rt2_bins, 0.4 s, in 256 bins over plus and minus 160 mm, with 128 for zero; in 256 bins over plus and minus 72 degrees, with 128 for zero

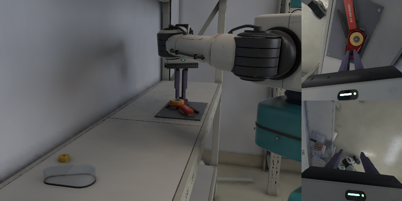R 343 -409 97, 0 0 -100, -75 -66 0, 71. L 570 6 41, 1 0 -100, 40 91 0, 15. Base. Camera -338 763 303, 81 -54 -23, -56 -83 0

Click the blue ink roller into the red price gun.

0 128 128 128 128 128 128 113 128 128 131 128 128 128 254 128 128 128
